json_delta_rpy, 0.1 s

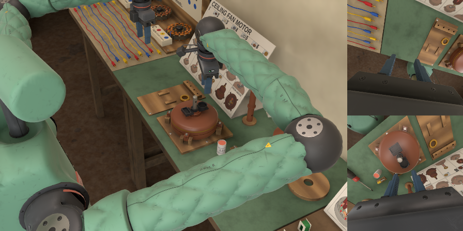R 647 146 179, 3 8 -100, 33 94 8, 35. L 587 504 198, 0 0 -100, 7 -100 0, 50. Camera 59 -757 963, 35 68 -65, 89 -46 -1

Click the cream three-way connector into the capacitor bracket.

{"right": {"position": {"x": 18.0, "y": -5.0, "z": 8.2}, "rotation": {"roll": 2.3, "pitch": 0.5, "yaw": -7.9}, "grip": 0.48}}
